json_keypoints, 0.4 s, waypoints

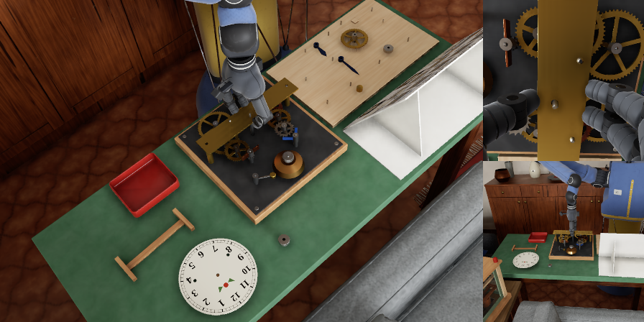R 661 -264 934, -3 -1 -100, -96 -29 3, 44, tips 0 -35 176, 15 31 178, -15 31 178. Camera 1396 -490 1929, -52 13 -84, 39 91 -10
{"arm": {"points": [665.0, -263.0, 1054.1, 691.4, -254.8, 933.1, 630.5, -273.1, 935.3], "thumb": [0.0, -35.3, 175.9], "index": [15.2, 30.7, 178.1], "middle": [-15.2, 30.8, 178.1]}}

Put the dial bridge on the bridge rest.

{"arm": {"points": [665.7, -262.8, 1081.1, 685.2, -256.6, 960.3, 638.3, -270.8, 961.9], "thumb": [0.0, -8.7, 167.0], "index": [15.2, 7.1, 170.8], "middle": [-15.2, 6.2, 170.4]}}
